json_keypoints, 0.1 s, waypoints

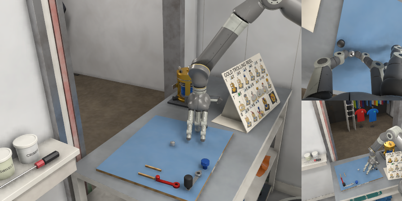R 603 216 835, 0 0 -100, -34 94 0, 16, tips 0 -21 175, 30 116 164, 0 18 177, -30 115 164. Base. Camera 98 1320 1522, 52 -75 -41, -83 -56 -4
{"arm": {"points": [603.1, 215.8, 955.1, 609.6, 198.9, 835.1, 597.2, 232.5, 835.1], "thumb": [0.0, -21.5, 175.1], "index": [30.3, 116.4, 164.0], "middle": [0.0, 17.7, 177.4], "ring": [-30.3, 115.3, 164.4]}, "base": [0.0, 0.0, 0.000]}

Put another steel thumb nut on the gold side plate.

{"arm": {"points": [603.6, 215.5, 975.1, 607.0, 205.6, 855.1, 599.9, 225.7, 855.1], "thumb": [0.0, -9.4, 170.8], "index": [30.3, 103.6, 172.6], "middle": [0.0, -1.2, 169.4], "ring": [-30.3, 102.3, 173.0]}}
